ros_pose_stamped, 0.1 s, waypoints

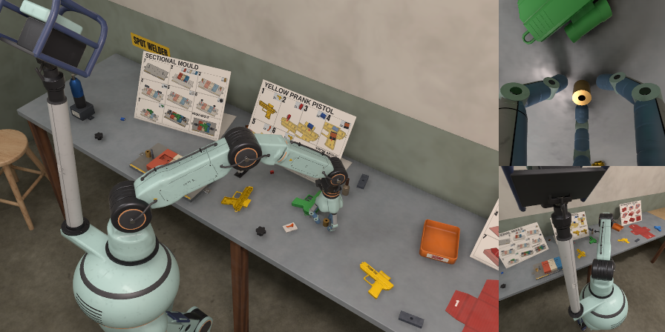R 484 -409 17, 0 1 -100, 44 -90 -1, 40, tips 0 -28 146, 25 14 147, -24 14 147. Base. Camera -671 -901 1444, 59 43 -68, 58 -81 0
pose: {position: {x: 0.4836, y: -0.4091, z: 0.0173}, orientation: {x: -0.974, y: -0.226, z: -0.002, w: 0.004}}
gripper: {position: 0.0401}
thumb: {thumb_x: 0.0000, thumb_y: -0.0276, thumb_z: 0.1464}
index: {index_x: 0.0245, index_y: 0.0141, index_z: 0.1466}
middle: {middle_x: -0.0244, middle_y: 0.0141, middle_z: 0.1466}
base: {forward: 0.0000, left: 0.0000, turn_left: 0.000}

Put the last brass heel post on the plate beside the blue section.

pose: {position: {x: 0.4836, y: -0.4092, z: 0.0174}, orientation: {x: -0.974, y: -0.226, z: 0.000, w: 0.000}}
gripper: {position: 0.0313}
thumb: {thumb_x: 0.0000, thumb_y: -0.0226, thumb_z: 0.1464}
index: {index_x: 0.0212, index_y: 0.0116, index_z: 0.1466}
middle: {middle_x: -0.0211, middle_y: 0.0125, middle_z: 0.1466}
base: {forward: 0.0000, left: -0.0001, turn_left: 0.000}
